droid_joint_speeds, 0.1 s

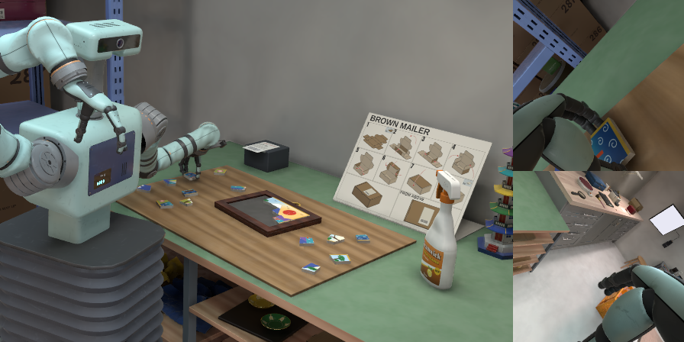R joints 33 134 0 97 155 -90 42, 362 -391 506, 0 0 -100, 100 0 0, 81, tips 13 -10 103, 18 89 104, 3 90 105. L joints -26 34 73 83 53 -136 136, -112 731 31, 0 0 -100, 97 -26 0, 48, tips 13 -8 105, 18 -68 105, 3 -69 105. Torso joints 285. Base. Camera 1137 -1366 874, -40 86 -32, 90 44 5

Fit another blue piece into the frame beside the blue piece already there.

[0.00, 0.00, 0.00, 0.00, 0.00, 0.00, 0.00, 0.00, 0.000, 0.000, 0.000, 0.000, 0.000, 0.000, 0.000, 0.000, 0.000, -0.03, -0.14, -0.03, 0.42, 0.10, -0.10, -0.17, 0.59, -0.006, -0.010, -0.002, 0.000, 0.000, 0.000, 0.000, 0.000, 0.000, 0.000, 0.000, 0.000, 0.00]
